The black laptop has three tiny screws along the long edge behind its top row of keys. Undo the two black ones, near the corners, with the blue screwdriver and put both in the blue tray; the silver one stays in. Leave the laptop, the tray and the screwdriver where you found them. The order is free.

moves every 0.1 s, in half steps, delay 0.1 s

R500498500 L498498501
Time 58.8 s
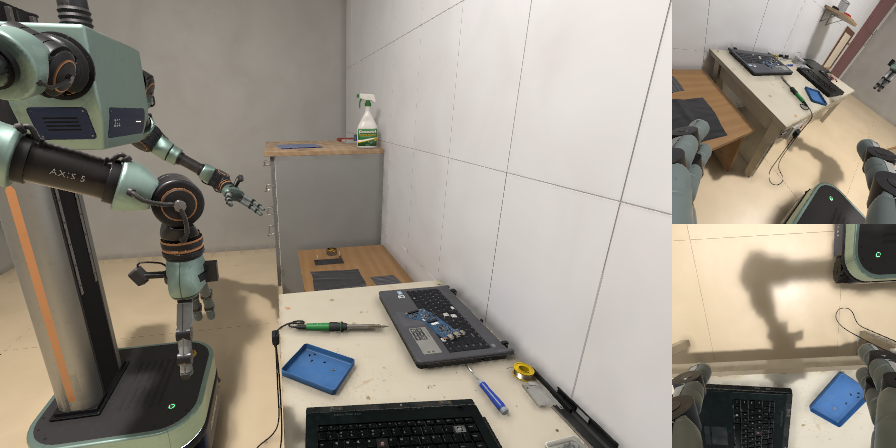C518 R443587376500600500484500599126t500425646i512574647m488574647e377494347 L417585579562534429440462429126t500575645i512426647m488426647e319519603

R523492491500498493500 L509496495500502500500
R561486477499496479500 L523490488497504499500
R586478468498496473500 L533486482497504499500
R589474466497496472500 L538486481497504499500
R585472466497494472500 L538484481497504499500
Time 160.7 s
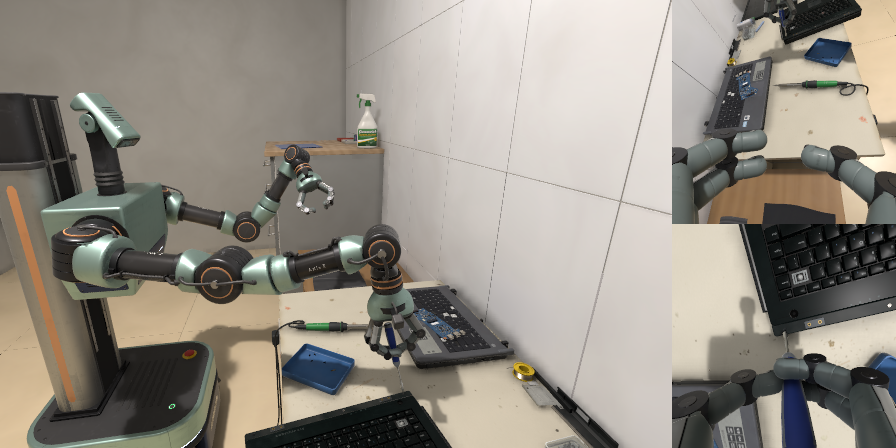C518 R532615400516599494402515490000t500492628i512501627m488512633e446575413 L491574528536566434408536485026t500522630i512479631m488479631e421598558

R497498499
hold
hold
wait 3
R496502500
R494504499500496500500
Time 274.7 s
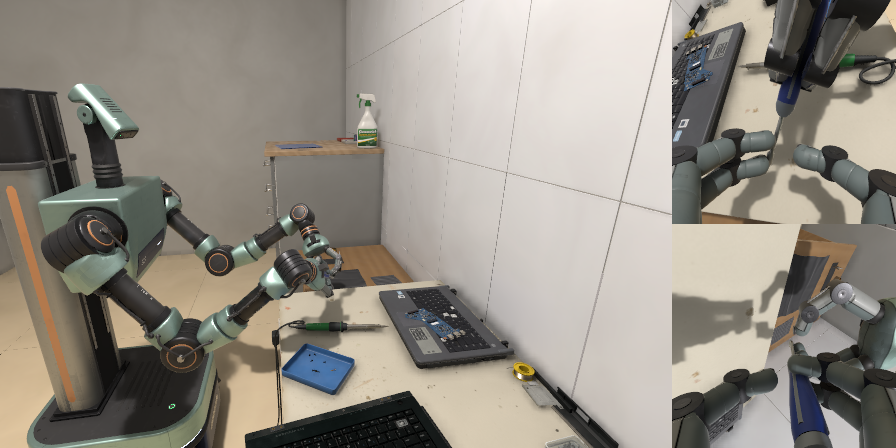C518 R496616488534551579462430561008t500487630i512511631m488514633e411631431 L497622500537569437408535484020t500518630i512483631m488479631e405619530

Rt500504500i500494499 Li500498500
Rt500504500m500493499 Lm500501500
Rt500501500i500498500m500495499 Lm500505501
Rt500505496i500496497m500494496
Rt500511491i500491494m500489492
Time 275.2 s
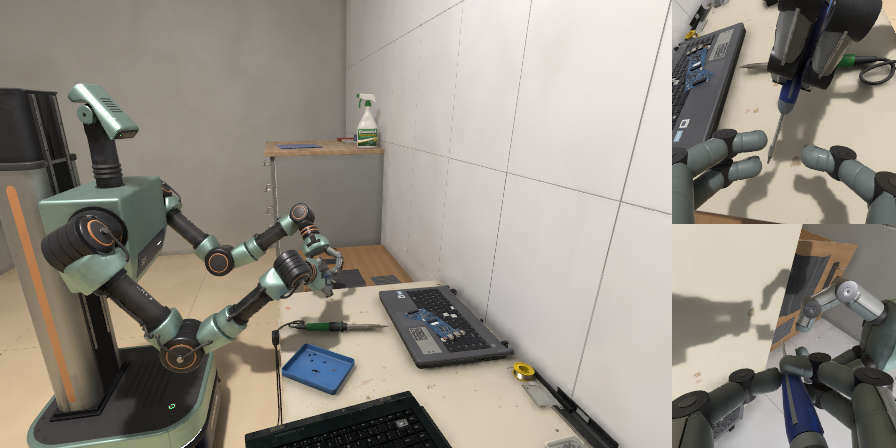C518 R496617488534551579462430561000t500490630i512504631m488508632e411631431 L497622500537568437408535484027t500522630i512479631m488477630e405619530

Rt500516487i500488491m500486489
hold
Rt500517487i500486491m500484489 L493494504
L487488513
L478474525
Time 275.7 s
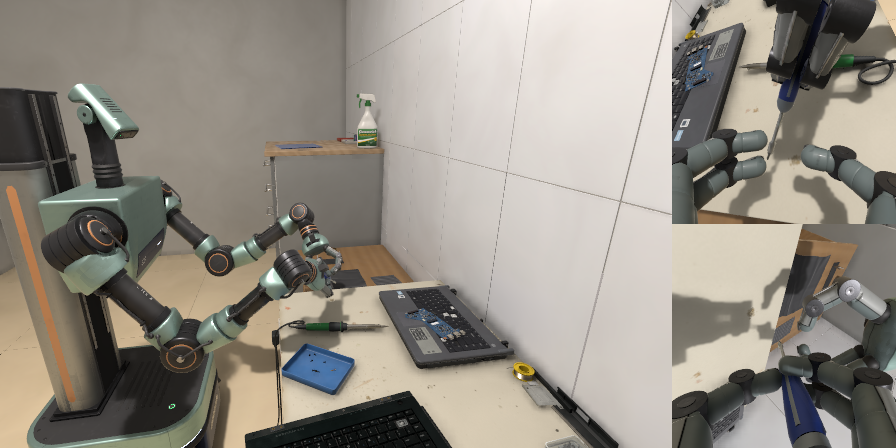C518 R496616488534551579462430561000t500490630i512504630m488508632e411631431 L496621501537569437408535484026t500522630i512479631m488479630e405619530

L472456538
L473442545497500499500
L483434541494500499500
L489430535493502497500
L489428535492502495500
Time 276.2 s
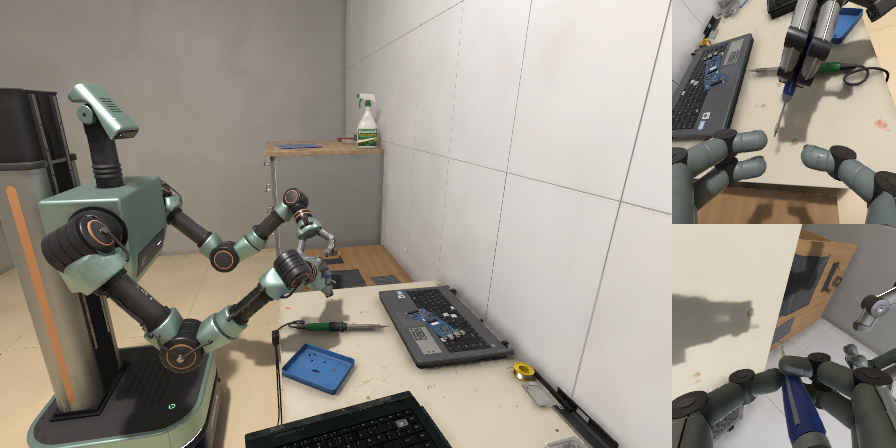C518 R496616488534551579462430561000t500490630i512504630m488508632e411631431 L491606512538566435408536483026t500522630i512479631m488479630e407617540

L489428535491500494500
L490428534491500494500
L490428534491500496500
L489430535491500496500
L491446527
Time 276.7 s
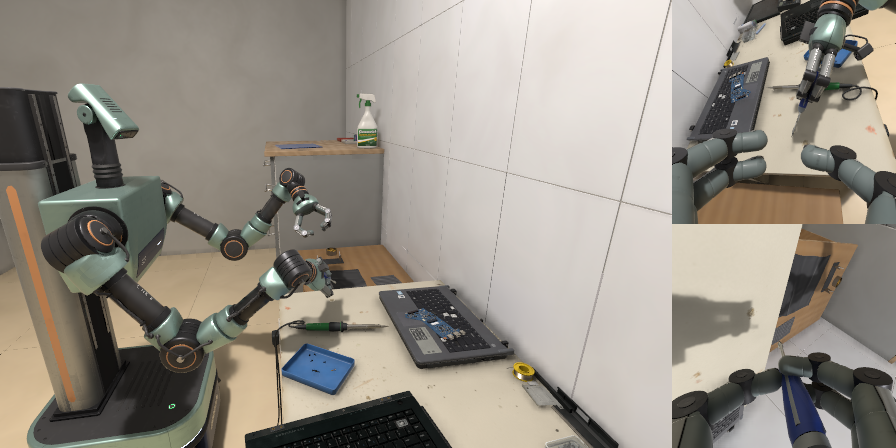C518 R496617488534551579462430561000t500490630i512504630m488508632e411631431 L488587521541559431410539480026t500522630i512479631m488479630e412611553

L497470514498500497500
hold
hold
hold
R527492486508516516500 L497498499
R556486473515530533500
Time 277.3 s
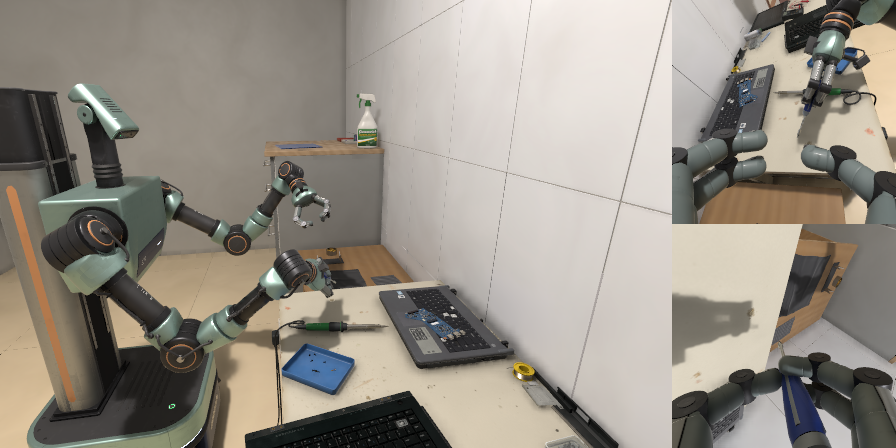C518 R496617488534551579462431561000t500490630i512504630m488508632e411631431 L488583523542558430411540479026t500522630i512479631m488479630e412609556

R568484465520536540500
R565484465520538540500
R565482460521540539500
R564480456523540537500
R566480450524540539500
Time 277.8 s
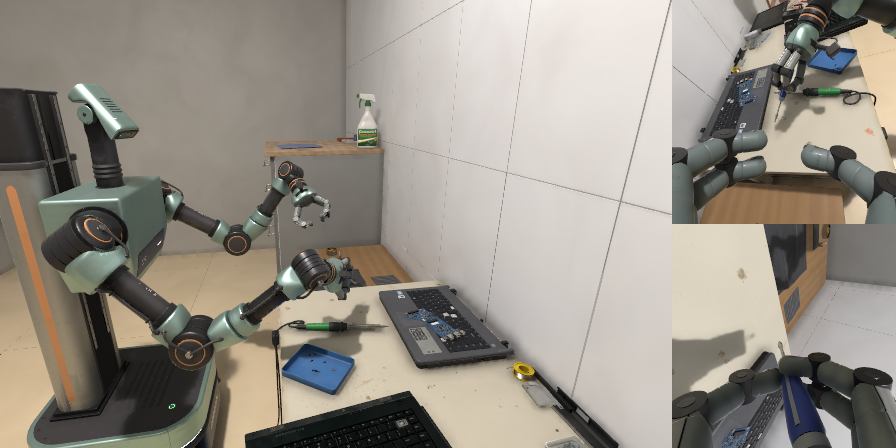C518 R515613477543550575513414550000t500490630i512504630m488508632e422622423 L488583523542558430411540479026t500522630i512479631m488479630e412610555

R563480450525540536500
R562480445526542535500
R560480442528542534500
R560480437528542534500
R558480434530542533500
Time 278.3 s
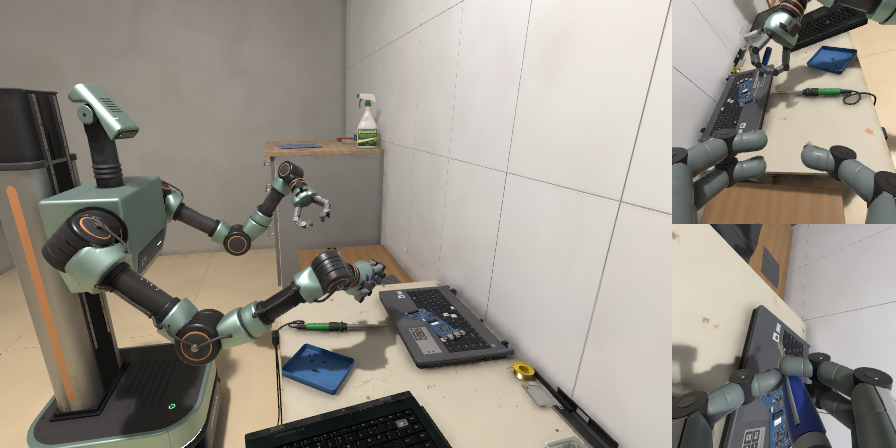C518 R532608462553548570555418515000t500490630i512504630m488508632e430612415 L488583523542558430411540479026t500522630i512479631m488479630e412610555

R556480428534544533500
R553482425536544532500
R552482424536542532500
R548480421537542529500
R543480417538544528500
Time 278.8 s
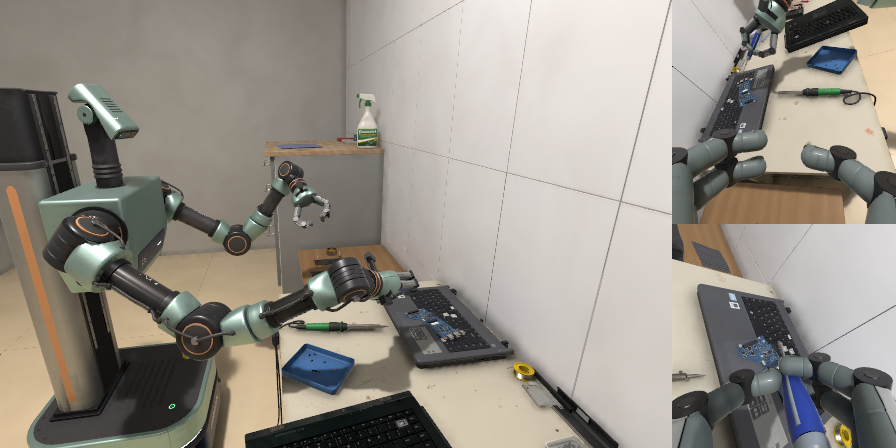C518 R546604444564545563573439470000t500490630i512504630m488508632e434605409 L488583523542558430411540479026t500522630i512479631m488479630e412610555

R543482413540544527500
R538484413542542526500
R537482407544544525500
R531482406544544522500
R524484410543540520500
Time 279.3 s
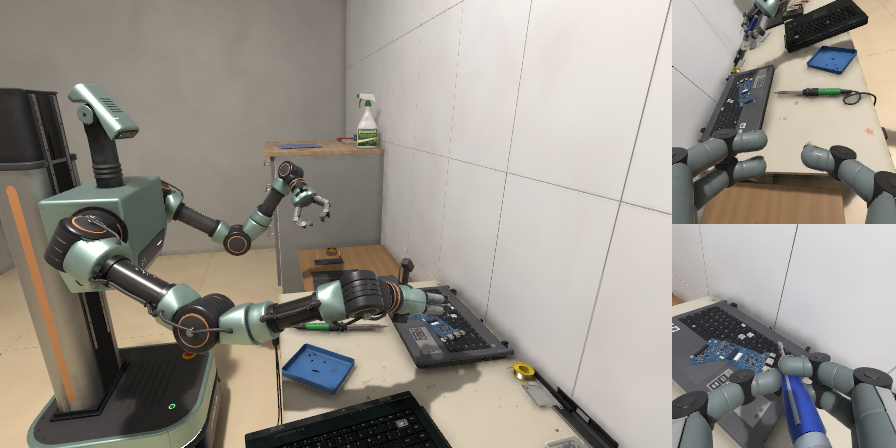C518 R559599417577540550559482422000t500490630i512504630m488508632e437594400 L488583523542558430411540479026t500522630i512479631m488479630e412610555

R513490445528526511500
R503494482509510504500
hold
hold
hold
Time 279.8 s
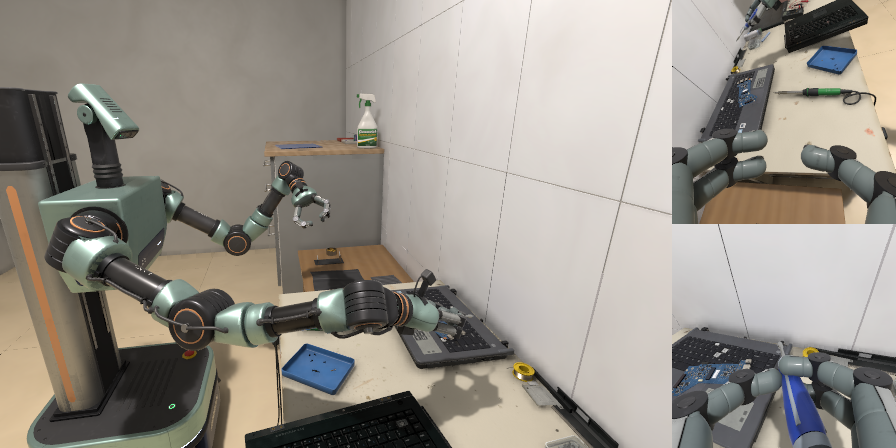C518 R561598407582538544547500412000t500490630i512504630m488508632e437591398 L488583523542558430411540479026t500522630i512479631m488479630e412610555

hold
R498496504
R498494504
hold
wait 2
R497500502 L498502501
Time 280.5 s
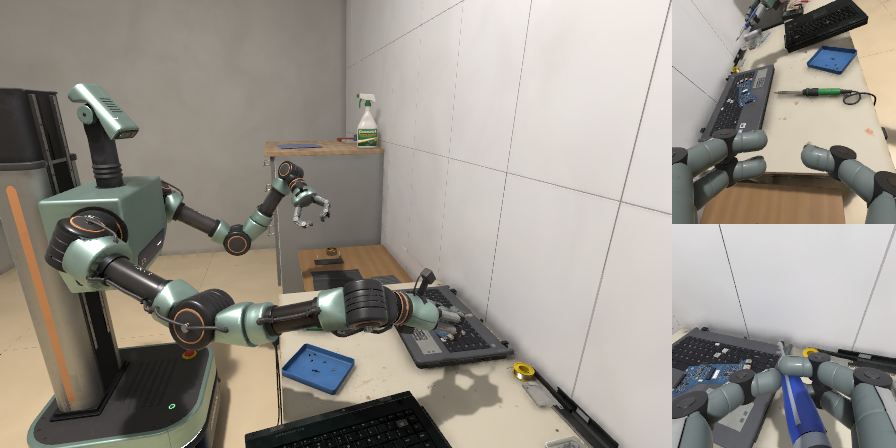C518 R561598407582538544547500412000t500490630i512504630m488508632e437592399 L488583523542558430411540479026t500522630i512479631m488479630e412610556

R497510502e501512502 L498512501e500514500
R498526501e501526502 L498526501e501528502
R498540501e501538502 L498540501e500540500
R498548501e501542502 L498550501e497546499
R497546499e501542502 L497548499e497546499
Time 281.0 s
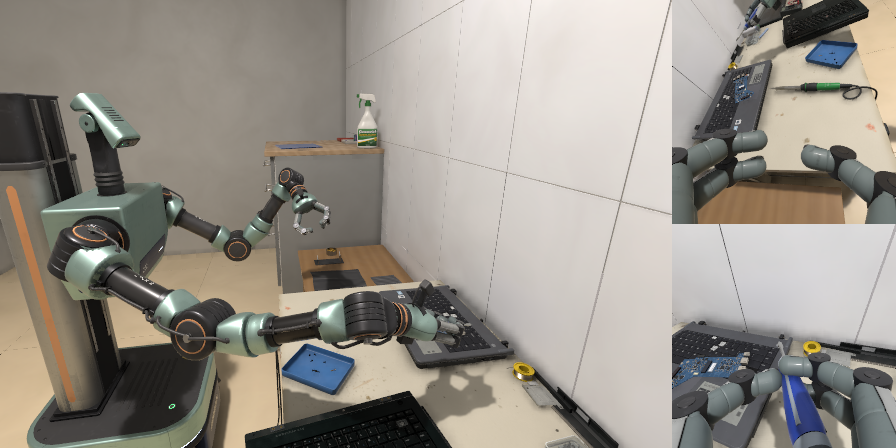C518 R561606407582538544547500412000t500490630i512504630m488508632e437600399 L488592523542558430411540479026t500522630i512479631m488479630e412618555

R497542499e501540502 L498544501e498544501
R497536499e501538502 L498540501e500540500
R498536501e501538502 L498538501e501540502
R498538501e501540502 L497540499e500542500
R498536501e501538502 L497538499e500540500
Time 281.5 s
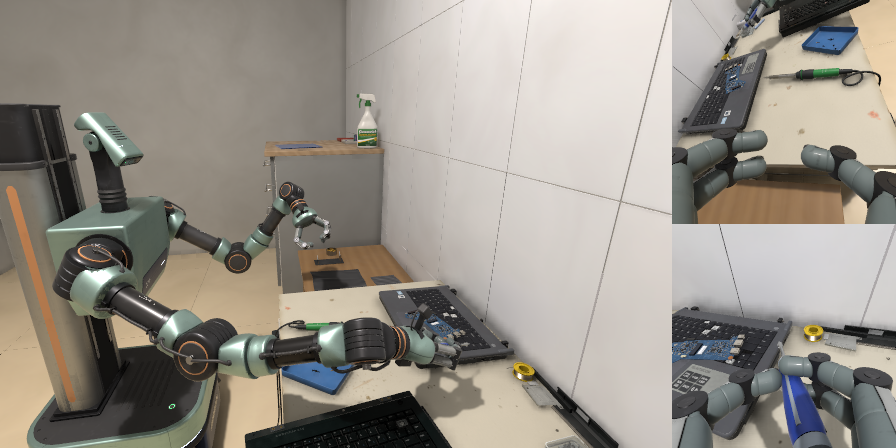C518 R561618407582538544547500412000t500490630i512504630m488508632e437611399 L488604523542558430411540479026t500522630i512479631m488479630e411630555

R498534501e501538502 L498536501e501538502
R498536501e501538502 L498536501e501538502
R498532501e501538502 L498534501e503536501
R498520501e503532501 L498524501e506528501
hold
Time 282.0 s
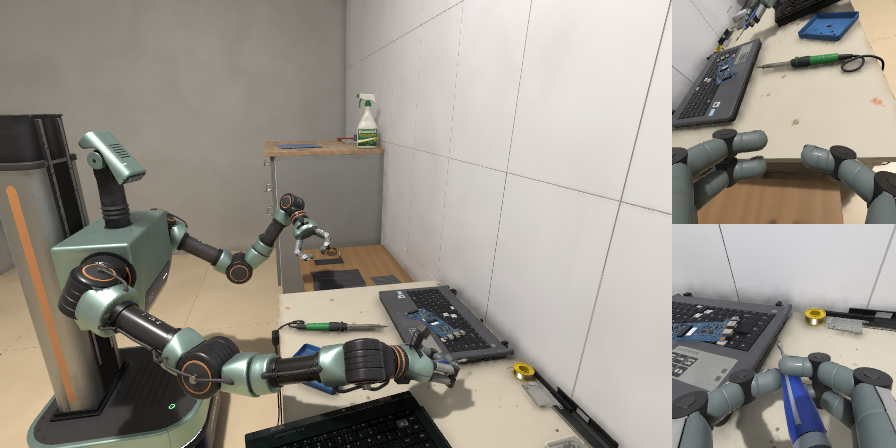C518 R561628407582538544547500412000t500490630i512504630m488508632e437621399 L488614523542558430410539479026t500522630i512479631m488479630e412640555

hold
R496496500
hold
hold
R498500501
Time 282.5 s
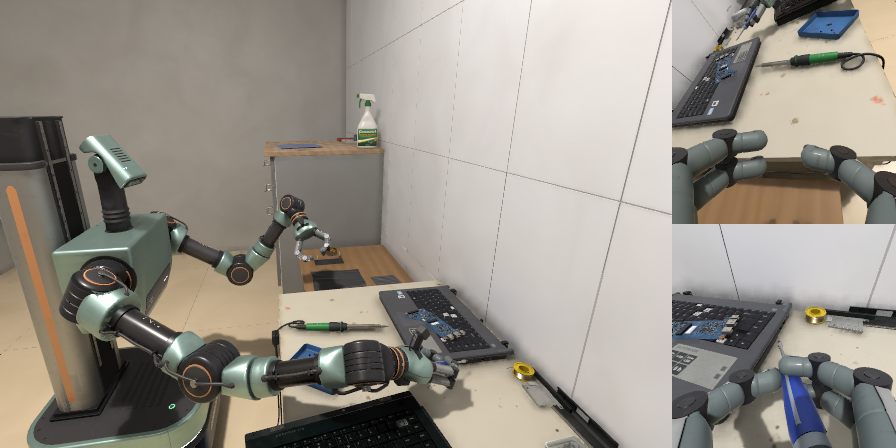C518 R561628407582538544547500412000t500490630i512504630m488508632e437622399 L488614523542558430411540479026t500522630i512479631m488479630e412640556

R498504501
R498506501
R498508501
R498508501
R498508501
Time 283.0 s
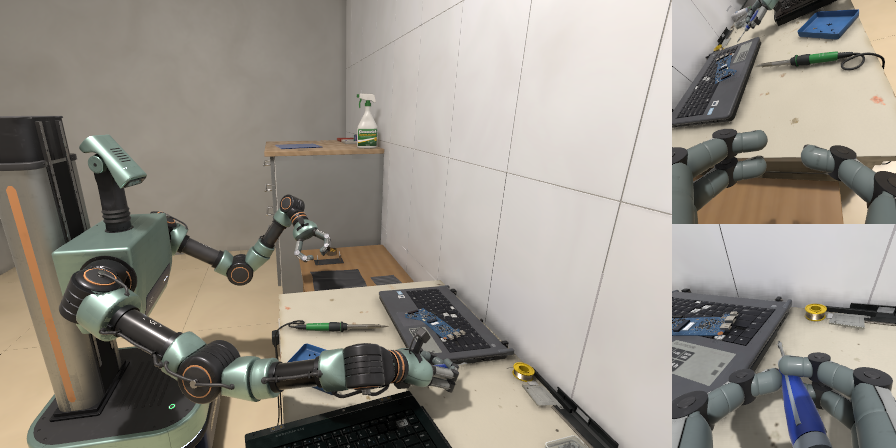C518 R561630407582538544547500412000t500490630i512504630m488508632e437622399 L488614523542558430411540479026t500522630i512479631m488479630e412640556

R498508501
R497510499
R497508499
R498508501
R497508502
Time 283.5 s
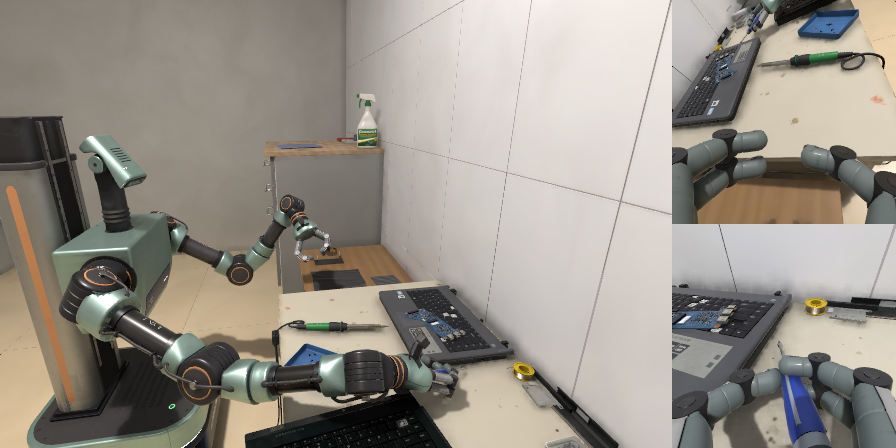C518 R561633407582538544547500412000t500490630i512504630m488508632e437623399 L488614523542558430411540479026t500522630i512479631m488479630e412640556

R497508502
R498506501
R498504501
R498504501
R497508499
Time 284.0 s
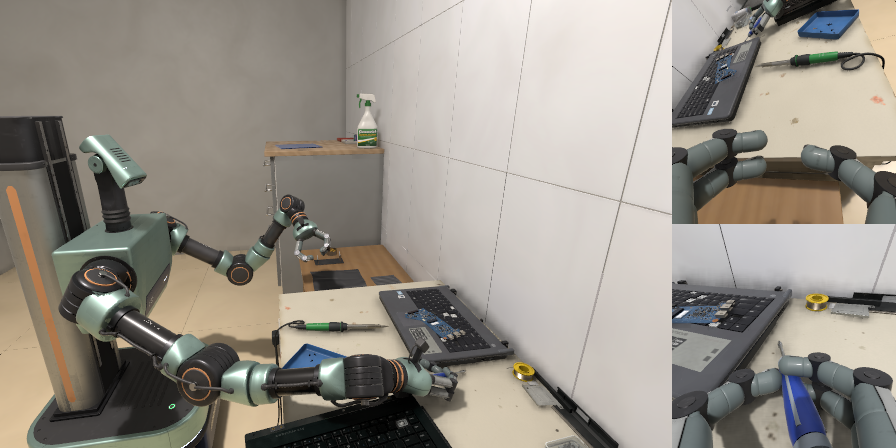C518 R561635407582537544547500412000t500490630i512504630m488508632e437624399 L488614523542558430411540479026t500522630i512479631m488479630e412640556

R498496501
hold
hold
hold
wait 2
Rm500512504
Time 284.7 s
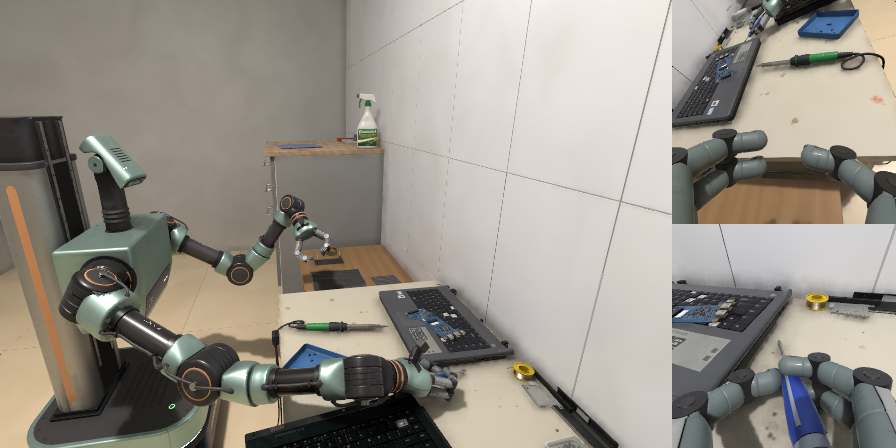C518 R561635407582538544547500412000t500490630i512504630m488507632e437624399 L488614523542558430411540479026t500522630i512479631m488479630e412640556

Rm500513503
Rm500517507
Rt500514488m500517506
Rt500512489i500482488m500518506
Rt500511490i500480487m500518506
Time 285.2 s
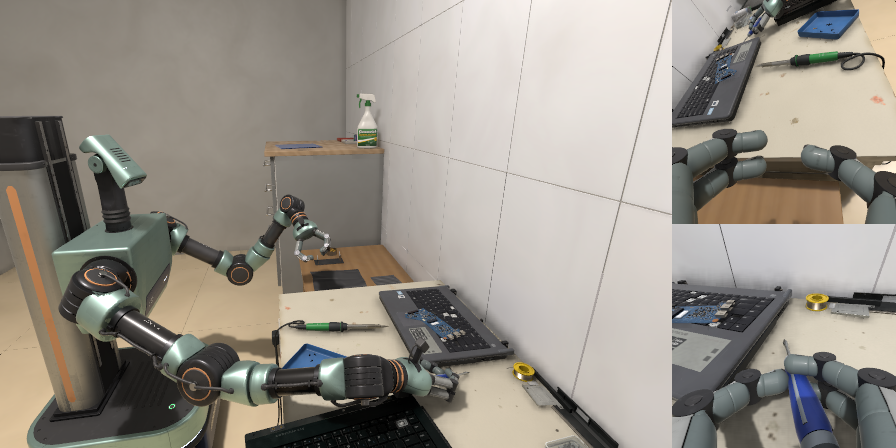C518 R561635407582537544547500412000t500495628i512509632m488513633e437624399 L488614523542558430411540479026t500522630i512479631m488479630e412640556

Rt500510491
Ri500479486m500518506
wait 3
Rt500492507i500491502m500509500
Rt500474514i500489499m500510499
Rt500475512m500516504
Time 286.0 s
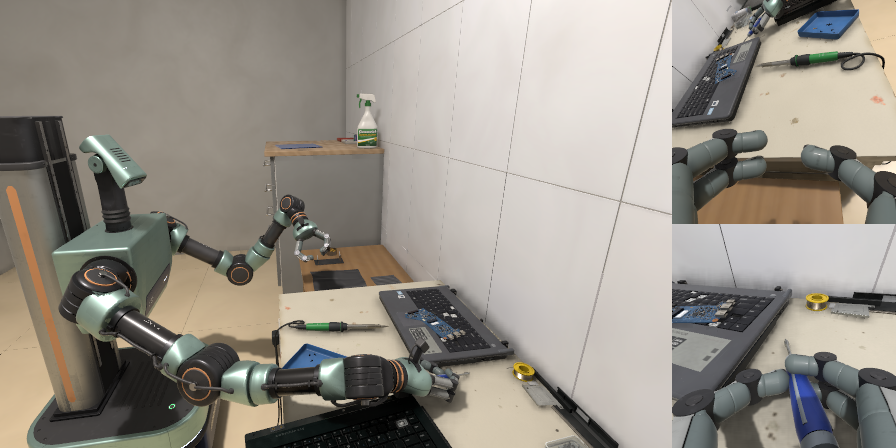C518 R561635407582537544547500412000t500495628i512509633m488513634e437624399 L488614523542558430411540479026t500522630i512479631m488479630e412640556

Rt500477508m500518506
Rt500481501
Rt500494500m500518505
Rt500500499m500519505
Rt500506498m500519505
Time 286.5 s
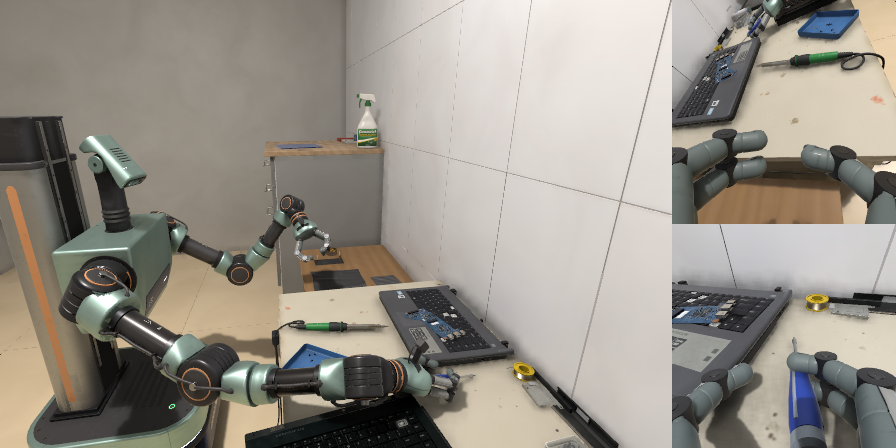C518 R561635407582537544547500412032t500464640i512511636m488516637e437624399 L488614523542558430411540479026t500522630i512479631m488479630e412640556

hold
Rt500503498m500519505
hold
hold
Rm500520501
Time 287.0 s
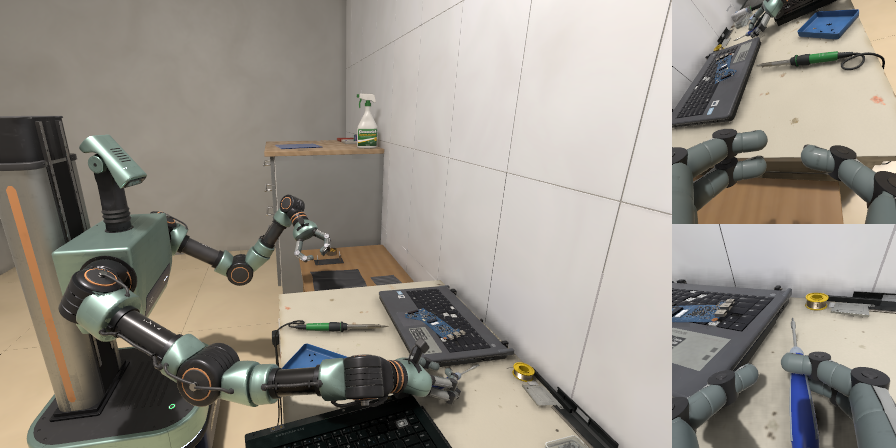C518 R561635407582538544547500412030t500470638i512503634m488530642e437624399 L488614523542558430411540479026t500522630i512479631m488479630e412640556

Rm500520500
Rm500517501
Rm500510501
Rm500506502
R497488502m500506501
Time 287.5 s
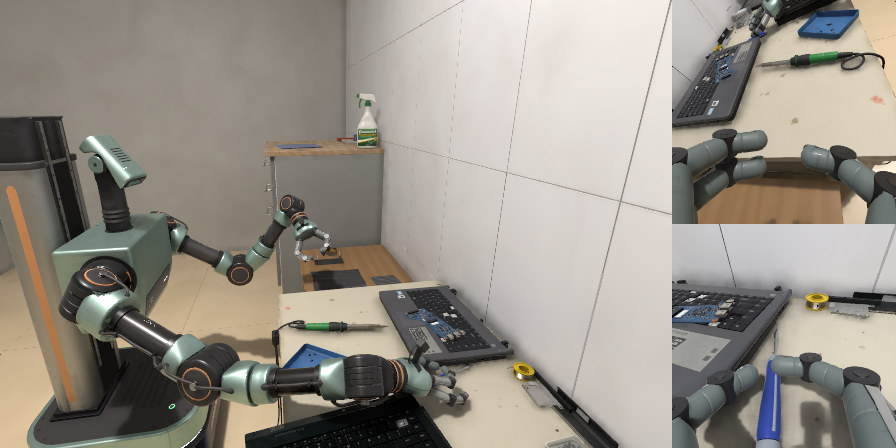C518 R561635407582538544547500412039t500470638i512498631m488554644e437624399 L488614523542558430411540479026t500522630i512479631m488479630e412640556

R495474503m500506501
R495464508504508502500m500506501
R498460515510520508500m500506501
R499464522515528512500m500506500
R496470524516532514500m500507500
